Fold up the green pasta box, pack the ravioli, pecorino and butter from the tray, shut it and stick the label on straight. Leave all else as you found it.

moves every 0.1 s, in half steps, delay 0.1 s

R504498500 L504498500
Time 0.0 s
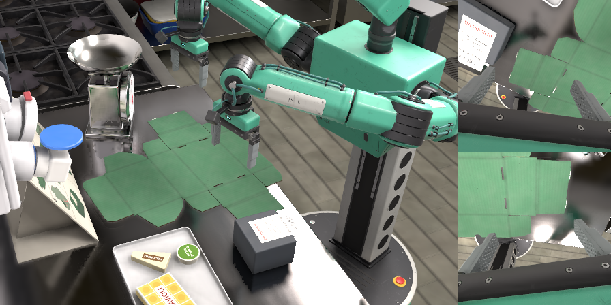C537 R483734649500600500431500572110e491696741 L514725547500600500431500572110e604684527

B497498494
B490492479
B482486462
B476482450
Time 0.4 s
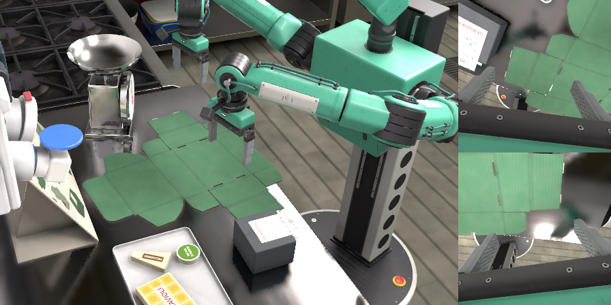C537 R483734657500600501434499575110e493696747 L510726554500600501434499575110e601684530

B474481446
R502498500 B476482451
B483487465
B492494483
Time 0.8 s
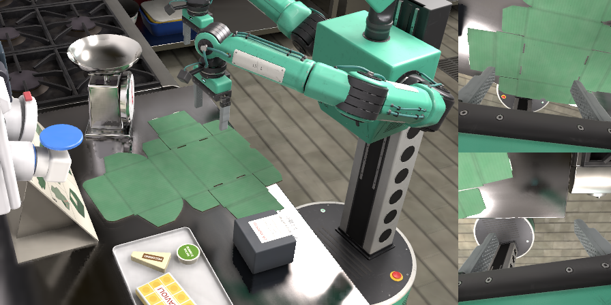C537 R488734694500600499446501584110e511696779 L499725588500600499446500584110e585684548

hold
hold
hold
hold
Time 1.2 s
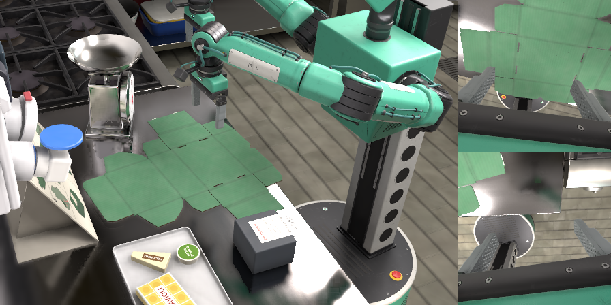C537 R488734695500600500447500585110e515695784 L498726589500600500447500585110e582684551

hold
hold
hold
hold
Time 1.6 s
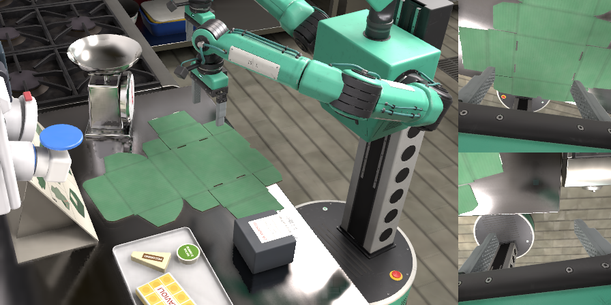C537 R488734696500600500447500585110e515696785 L498725590500600500447500585110e582684552

hold
R507512489500500500489 L524516498500500500489
R510526473500500500472 L545536494500500500471
R512540457 L563552485
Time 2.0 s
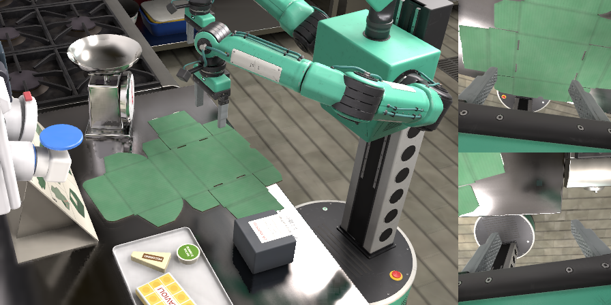C537 R489736695500600500447500585091e514696784 L501728590500600500447500585093e583684550

R514548449500500502480 L574562484500500500480
R515554447e469496459 L580566485e549522446
R515554447500498500481e464500455 L579566487500498500482e551522450
R515556445 L579566489e550524454
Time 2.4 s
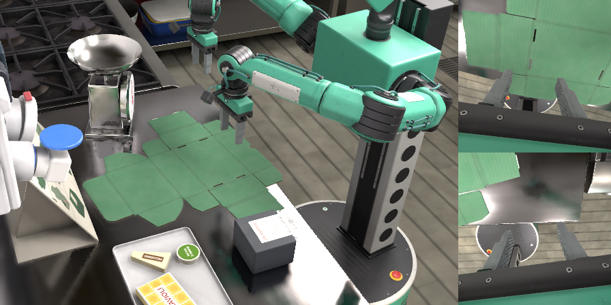C537 R491747684500600500447500585051e509694777 L516742587499600499447500585052e593689538

R515556445498500500481 L579568487502500498482e550528456
R515556445 L580566485
R515556445498500500485 L580566485500498498483
R515552447 L577566487
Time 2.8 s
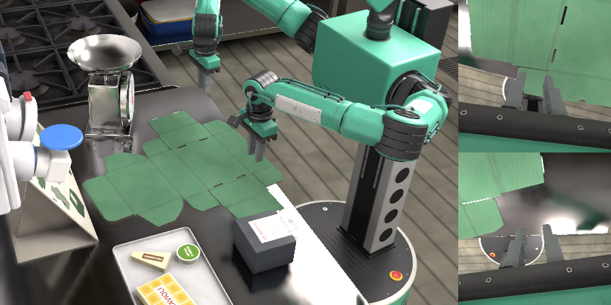C537 R494760672500600500446500584014e502693766 L533757584500600500447500585016e605694529

R512546453500500502491 L573562488500500500492
R511538463e480496452 L561550491
R508526475e487496465 L545534494
R505512488498498500500 L524518498
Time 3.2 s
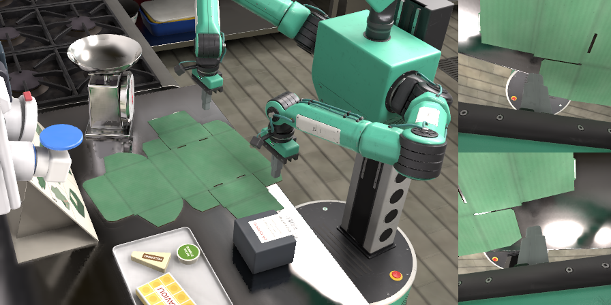C537 R496770662500600500446499584000e497692754 L546770581500600500446500584000e615701522

hold
hold
hold
hold
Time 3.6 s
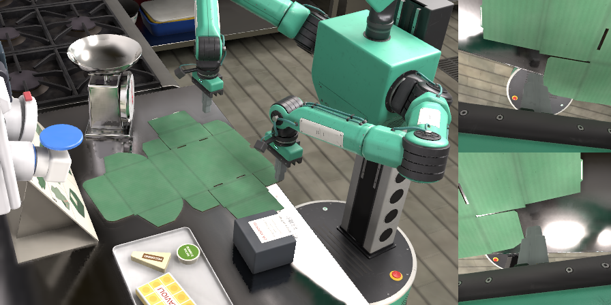C537 R496771661500600500446500584000e496692752 L548771581500600500446500584000e617702521

hold
R502496500
R504496500 L502496500
hold
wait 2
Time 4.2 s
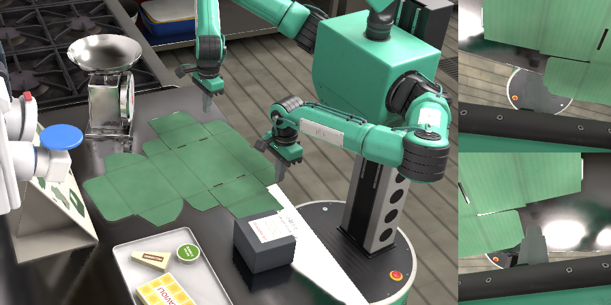C537 R497771661500600500446500584000e496692752 L548771581500600500446500584000e617702521

R504512498 L502516496
R506526497 L503530492
R506528499 L501532492e496512498
R504522500 L500524496
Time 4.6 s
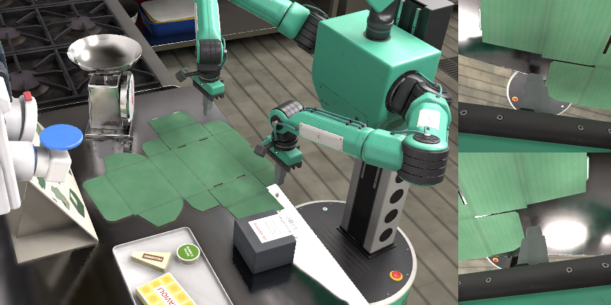C537 R497774661500600500446500584000e495693751 L548775580500600500446500584000e617704520

R502518500 L502518500
R502514500 L504514500
L502508500
R502502500
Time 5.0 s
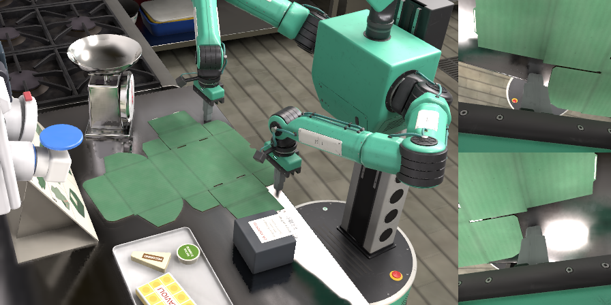C537 R497778661500600500446500584000e494695750 L548778580500600500446500584000e617705520

hold
hold
R500502500
R500506500
hold
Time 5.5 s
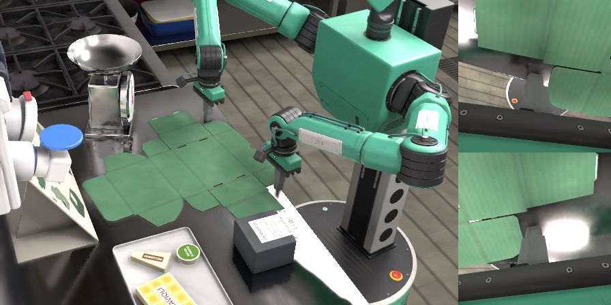C537 R498779661500600500446500584000e494695750 L548778580499600500446500584000e616705520

hold
R505502490 L497502508
R508500483 L493500515
R510498483 L491500515
R507496489 L493498511
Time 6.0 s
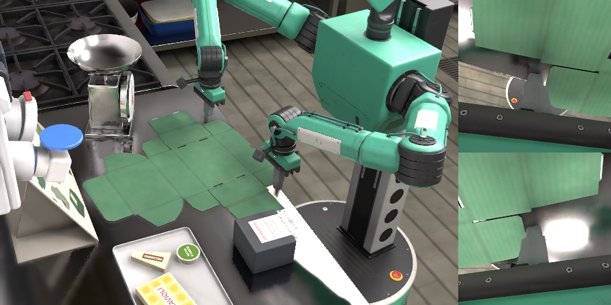C537 R498779659500600500446500584000e493695748 L547778581500600500446500584000e615705521

R505490494 L497492508
R504484496 L497484508
R506476495e504486496 L497474510
R509468493 L497468512
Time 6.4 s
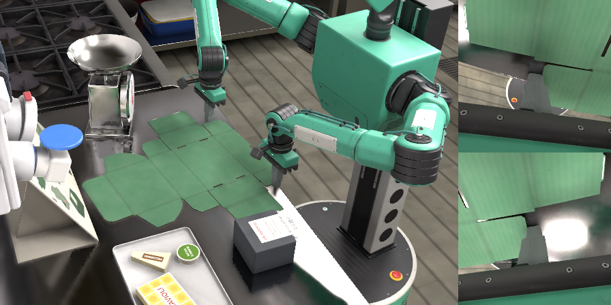C537 R498777658500600501446499584000e493694747 L546777582501600499446501584000e613704521

R511462487496500498500 L493464515506500503500
R516460481494500495500 L488460521508500505500
R518462473489500493500 L486462527511500507500e500488504
R518468475487500493500 L484468527513500509500
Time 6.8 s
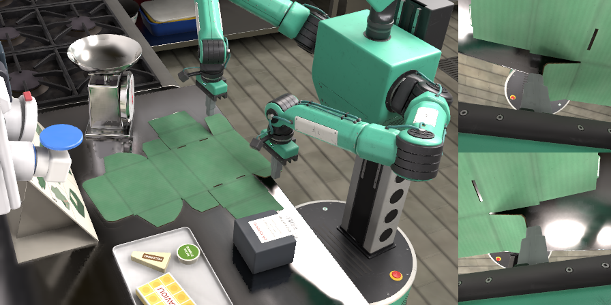C537 R500770656501600499446501584000e495690747 L545770584500600501446499584000e613701522

R504484496494500497500 L497484506506500505500
R490502519502500502500 L514502481496500498500
R481530532508500505500e499508510 L523530468492500495500
R483554533508500505500e494516501 L523554470492500495500
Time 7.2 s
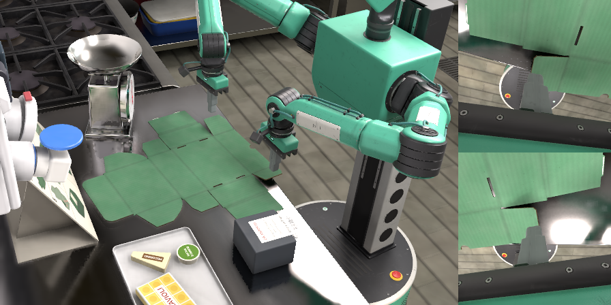C537 R500766655503600496446505584000e495691749 L545766585498600504446495584000e615700522

R495550514506500505500e491514489 L511550487494500497500
R506526495e492506479 L497526508
R514490483498498500500e495494484 L490490519502500502500
R516464479494500495500e501488492 L488464523506500505500
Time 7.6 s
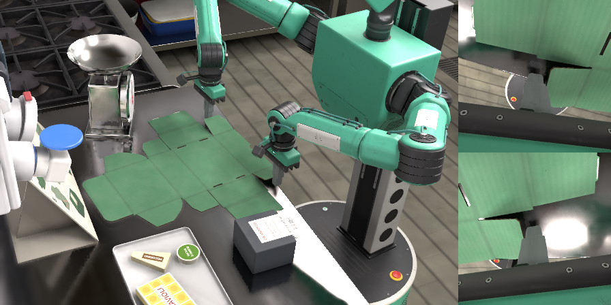C537 R498776658500600500446500584000e494693748 L547776582500600500446500584000e615704521

R521454470489500493500 L483454533511500507500
R528458460483500490500 L476460542517500510500
R532470453481500488500 L470470548519500512500
R535482449481500486500 L467482551519500514500
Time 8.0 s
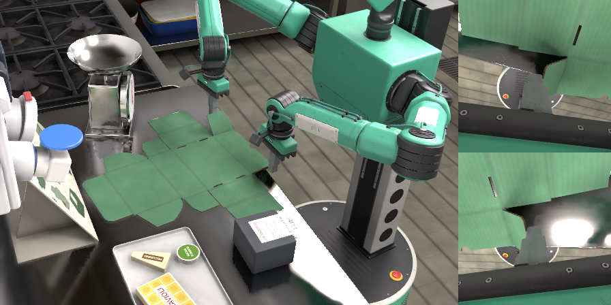C537 R502767652504600492446509584000e495691747 L543767588495600508446491584000e614702522

R532492451481500486500e491510487 L470492550519500514500e484514503
R530502456479500488500e493514489 L474502546519500512500e486518501
R530514460479500488500 L476512542521500512500e488528499
R527524464481500488500 L479524538519500512500
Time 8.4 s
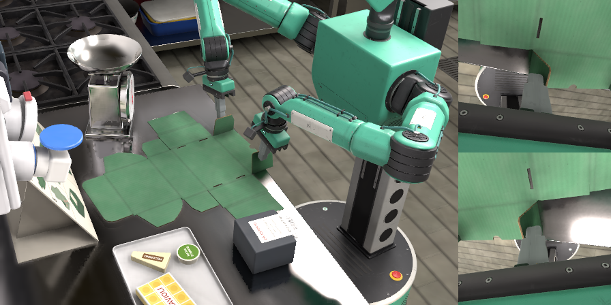C537 R509766642514597478448526581000e493693745 L536765598486597521448475581000e610704523

R523532468487500491500 L481532532513500509500
R518536473492500495500 L486538527507500507500
R514534483 L490534519
R509526491 L497526512
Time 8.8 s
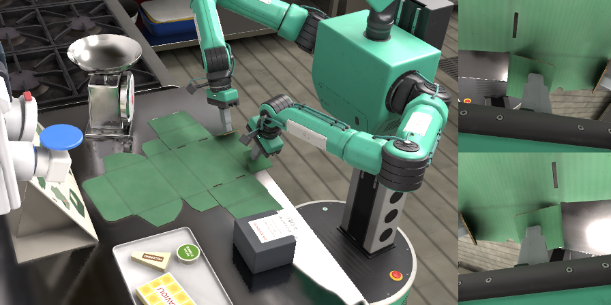C537 R514772635520593469450537578000e490698742 L531772605480593531450463578000e607711523

R506516497 L499518506
R504510498 L502510504
hold
R502502500 L502504502
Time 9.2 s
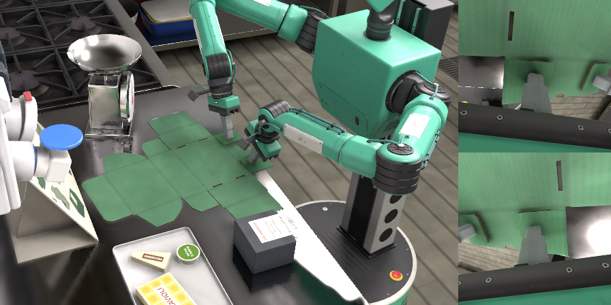C537 R514776633520593468450537578000e489700740 L530776607479593531450463578000e605713523

R502492502 L504494498
R497478508 L507480493
R490460521504500502500e510482519 L514460481496500498500
R483446531508500505500e514470521 L521444472492500495500e522462498
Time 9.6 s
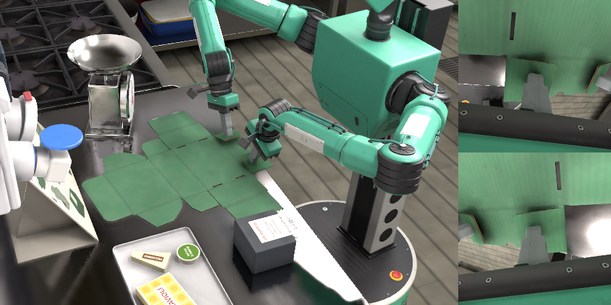C537 R514773634520593469450537578000e490700741 L531773605480593531450463578000e606712523

R479428530511500509500e517464516 L521428468489500491500
R472420524515500509500e516460505 L513420465485500491500
R446442521511500507500e511478509 L497442442489500493500
R420474521e503504514 L483474416
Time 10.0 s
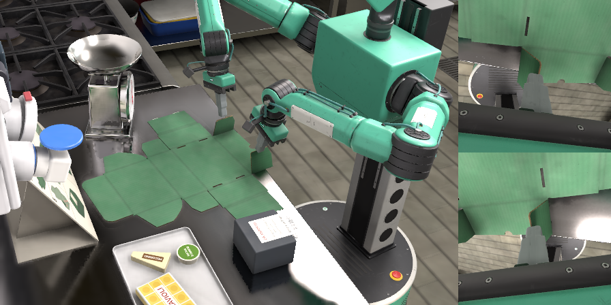C537 R508758640514596477448527581000e494692745 L534758598485596522448473581000e610702523

R404496516502500504500e497516512 L474496403496500500500
R401504509501500508500e494514499 L468506405492498501500
R406516496503502516500e492506479 L459516414484498505500
R409526484504504524500e489500463 L448524425477498508500
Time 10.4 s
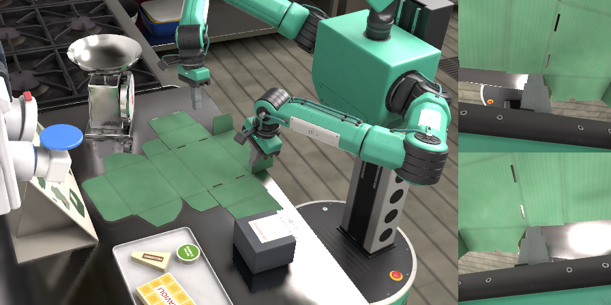C537 R487758643510597478447524581000e494694748 L528758577485597518447477582000e616703521

R410530474503504530500e488498453 L440532431473498510500
R412532470503502530500e488498451 L436534432471496510500
R414534470503502530500 L437534434469496509500
R420530473503504530500 L443530439471498510500
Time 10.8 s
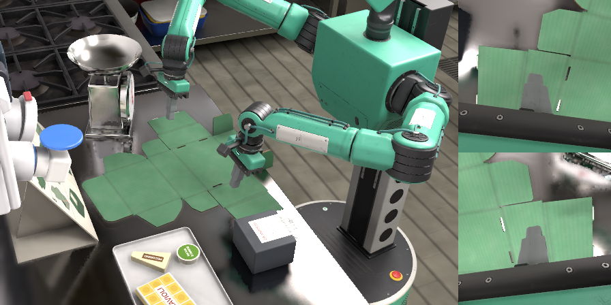C537 R467765637490598481445511583000e492693740 L515765562479598499447490584000e611704523

R436524478502502524500 L454524450477498510500
R455516482500502518500 L467516463483498507500
R477508490501502512500 L481508482490500505500
hold
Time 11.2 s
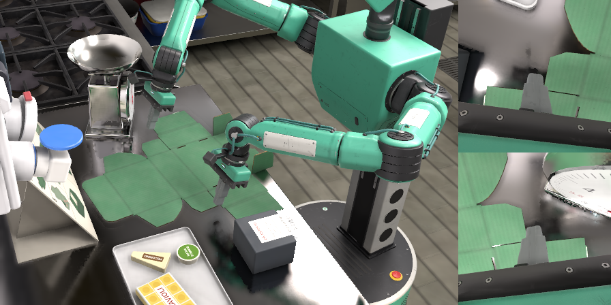C537 R454770633475595483446501584000e490695732 L505770552475595484446500584000e605705525

hold
hold
hold
hold
R502512500 L500512500e492504503
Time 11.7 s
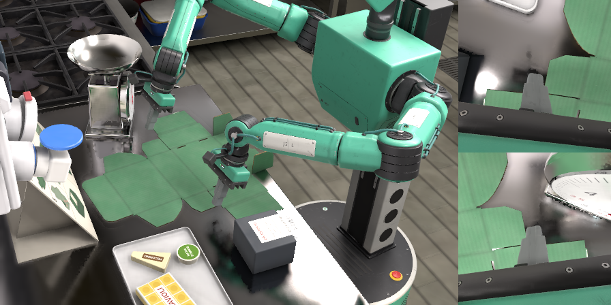C537 R454770633474595483446500584000e490694731 L505770552474595483446500584000e604705525

R502524500 L500524500e490508503
R502528500 L498528502
R502524498 L498524502
R504520498 L502522502
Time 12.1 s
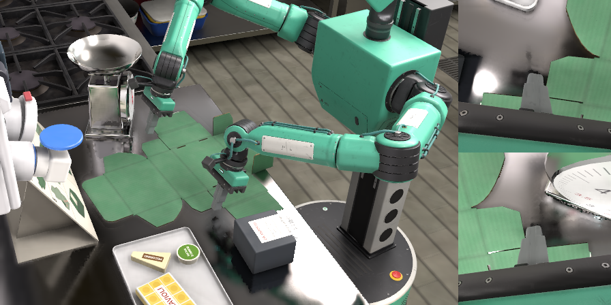C537 R454774633474595483446500584000e489696730 L505774552474595483446500584000e603706525

R504516498 L502516502
R509508493 L497508508
R511500487 L493502515
R509500487e500496480 L490502517
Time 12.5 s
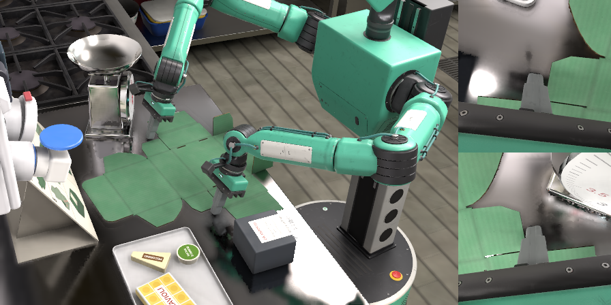C537 R455778632474595483446500584000e488698729 L504777552474595483446500584000e603708525

R507498491 L493500513
R505492494 L495494508
R505484494 L495486508
R506474495 L495476510
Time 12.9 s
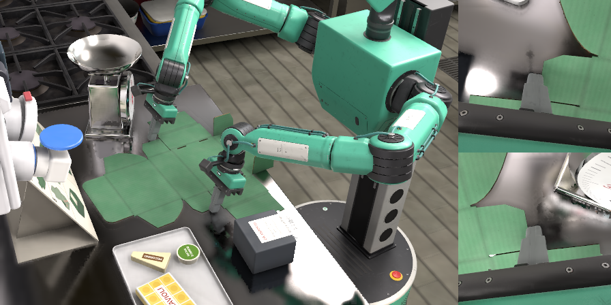C537 R456777630473595484446499584000e489696727 L503777554474595482446501584000e601708526

R509468493 L497468512
R511462487496500498500 L494462518504502502500e493484507
R514458479492500495500 L490458521508502505500e493484507
R518460473489500493500 L484460527511500507500
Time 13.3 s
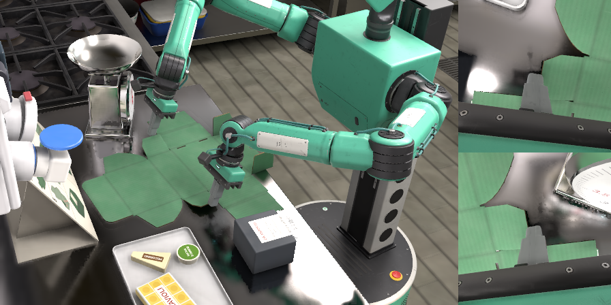C537 R456772629474595484446499584000e489694727 L502772555474595483446501584000e601705527

R518468475487500493500 L484466527513500509500
R504484496494500497500 L497482508506500505500
R488502521504500502500 L514502481496500498500
R481530532508500505500 L523532468492500495500
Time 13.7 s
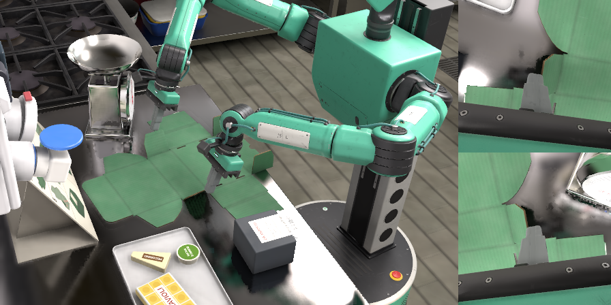C537 R459765626477595478447506584000e490693728 L500765558471595488446494584000e601704527

R483554533508500505500e494518499 L523554470492500495500
R495550514506500503500 L511548487
R506526495 L497526508
R514490483498500500500 L490490519502502502500e483494511
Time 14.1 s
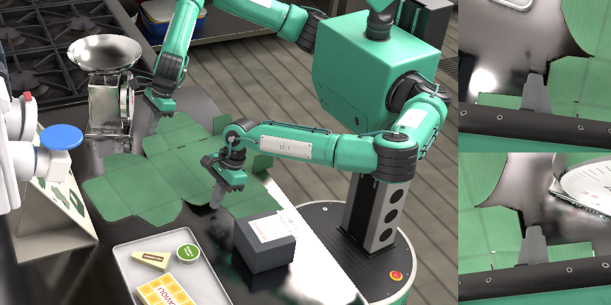C537 R455774631474595483446500584000e489696728 L504774553474595484446499584000e603707526

R516462479494500497500 L488462523506500505500
R523452470487500493500 L483452531511500507500
R528458460483500490500 L478460540515500509500
R530470454481500488500 L472470548517500512500
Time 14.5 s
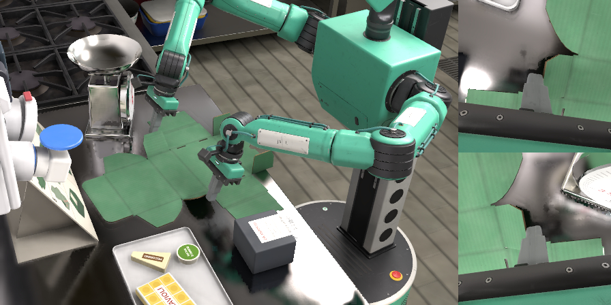C537 R458769626477595479447506584000e489694727 L501769558471595488446494584000e601705527

R532480451481500488500 L469480552519500512500
R530492452481500488500e495512486 L470492550519500512500e486516505
R530502456481500488500 L474502544519500514500e488520503
R528514460481500488500 L476514540519500514500e492526499
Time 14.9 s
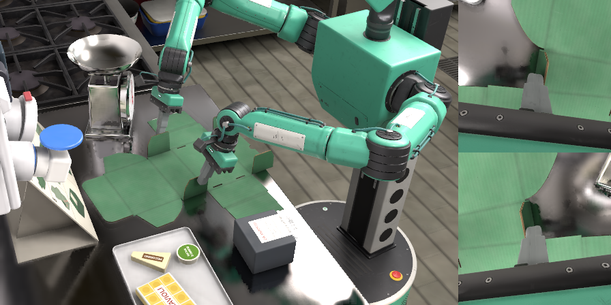C537 R465765616485593466448522582000e489696726 L494764568463593501447479582000e598707528

R525524462481500488500 L479524538519500512500
R521532468487500491500 L481534534513500509500
R518536475492498495500 L486538527508500505500
R514534483 L492532519
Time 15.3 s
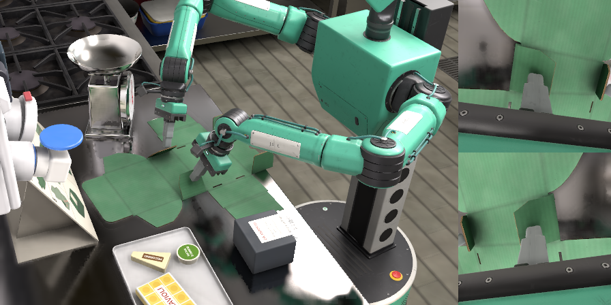C537 R470769608492589455450536579000e487701724 L489769576456589512449464579000e596713528

R511526491498500500500 L495526512
R506516497 L499516506500500502500
R504510498 L502510502
L502508502
